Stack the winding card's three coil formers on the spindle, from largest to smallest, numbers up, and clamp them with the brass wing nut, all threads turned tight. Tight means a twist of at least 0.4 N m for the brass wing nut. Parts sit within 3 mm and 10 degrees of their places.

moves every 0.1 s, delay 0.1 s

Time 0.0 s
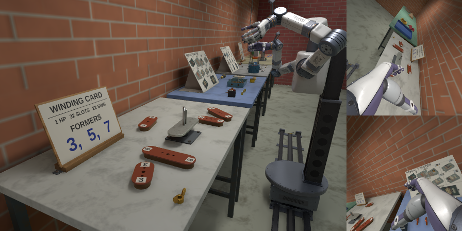C518 R664524719440536428420474554096t515488623i521606624m504606625r487607622l472604602e744576787 L595496582411532532519463591096t515512623i521394624m504394625r487393622l472396602e689507534

hold
R500498500 L500498500
R500493500e500493500 L500493500e500493500
R500486500e500486500 L500486500e500486500
R500478500e500479500 L500478500e500479500
R500473500e498474501 L500473500e501474501
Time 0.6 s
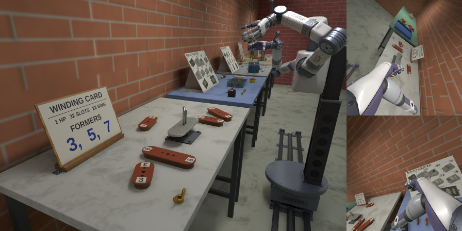C518 R663521719440536428420474554096t515488623i521606624m504606625r487607622l472604602e744573787 L595493583411532532519463591096t515512623i521394624m504394625r487393622l472396602e689505534

R500472500e497473501 L500472500e501473501
R500473500e498473501 L500473500e501474501
R500476500e500476500 L500477500e500477500
R500478500e501478500 L500478500e500478499
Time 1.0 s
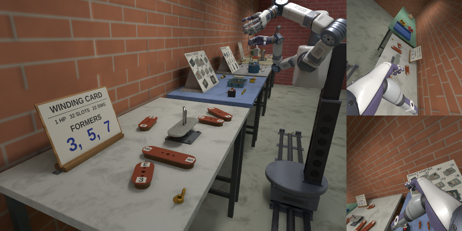C518 R664511719440536428420474554096t515488623i521606624m504606625r487607622l472604602e743563787 L595483583411532532519463591096t515512623i521394624m504394625r487393622l472396602e689495534

R500476500e500477500 L500476500e500476500
R500476500e500476500 L500475500e500476500
R500477500e500477500 L500477500e500477500
R500478500e501478500 L500478500e500478500
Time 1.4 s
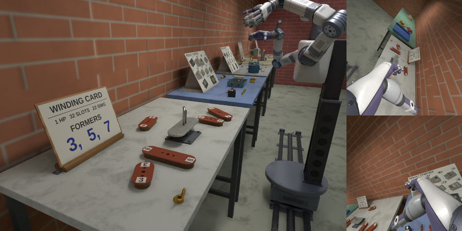C518 R664502719440536428420474554096t515488623i521606624m504606625r487607622l472604602e743554787 L595473582411532532519463591096t515512623i521394624m504394625r487393622l472396602e689486534

R500478500e501478500 L500478500e500478500
R500478500e501478500 L500478500e500478500
R500479500e501479500 L500479500e500478499
R500482500e503481499 L500482500e499480498
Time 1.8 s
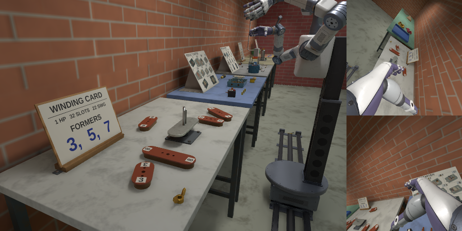C518 R664493719440536428420474554096t515488623i521606624m504606625r487607622l472604602e743546787 L595465583411532532519463591096t515512623i521394624m504394625r487393622l472396602e689477534

R500488500e504487499 L500488500e499486498
hold
hold
hold
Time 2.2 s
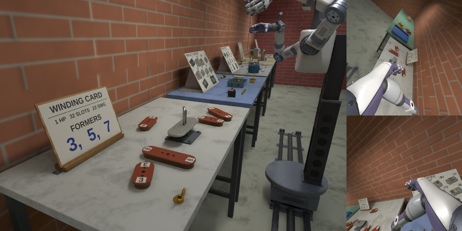C518 R664488719440536428420474554096t515488623i521606624m504606625r487607622l472604602e744540787 L595460582411532532519463591096t515512623i521394624m504394625r487393622l472396602e689472534

hold
hold
hold
Lr500501500
L500500500i501500500m501500500r500518501l500505503
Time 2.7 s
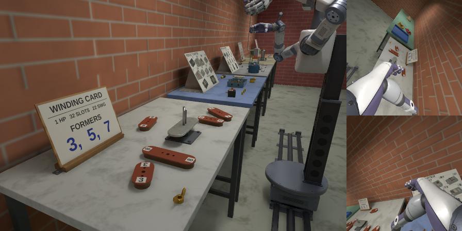C518 R664488719440536428420474554096t515488623i521606624m504606625r487607622l472604602e744540787 L595460583411532532519463591096t515512623i521394624m504394625r487393622l472396602e689472534

Li502500500r501547490l503533506
Lm502500500r502563461l507560489
Li502500500r502546449l507559460
Lr501520456l502532454
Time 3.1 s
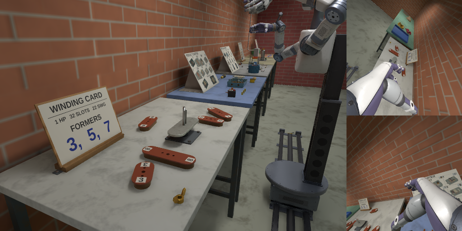C518 R664488719440536428420474554096t515488623i521606624m504606625r487607622l472604602e744540787 L595460583411532532519463591096t515512623i523395624m505394625r488440611l476429608e689472534

Ll500507468
Lr501500493l501498489
Lr501500498l501499497
L499501501l501500498
L498504504502502499500r500500499
